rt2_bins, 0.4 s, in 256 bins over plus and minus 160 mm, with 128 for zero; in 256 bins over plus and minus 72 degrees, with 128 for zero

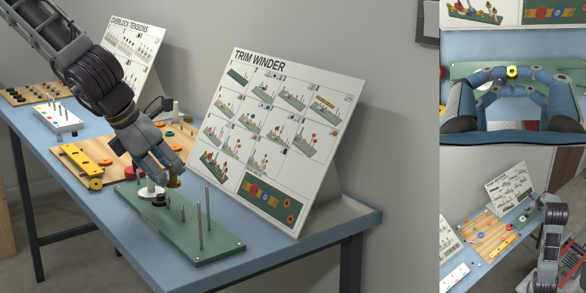R -80 -456 899, -1 -48 -88, -100 0 1, 10, tips 18 -14 131, 18 12 131, -18 6 128, -18 -6 128. Base. Camera -1006 -37 1335, 81 -47 -35, -51 -86 -4

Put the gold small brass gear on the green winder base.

0 127 139 118 126 128 128 255 128 128 128 128 128 128 128 128 128 128 128 128 128 128 128
